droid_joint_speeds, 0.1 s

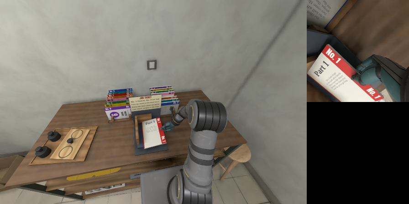R joints 17 23 -1 119 36 52 50, 414 19 66, 4 91 -42, -3 -42 -91, 0, tips 14 34 104, 18 46 105, 8 47 105. Torso joints 576. Base. Camera 22 144 695, 73 -13 -67, -17 -99 0

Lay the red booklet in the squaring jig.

[-0.07, 0.11, -0.01, 0.03, -0.03, -0.25, 0.01, 1.00, 0.000, 0.000, 0.000, 0.000, 0.000, 0.000, 0.000, 0.000, 0.000, 0.000, 0.000, 0.000, 0.00]
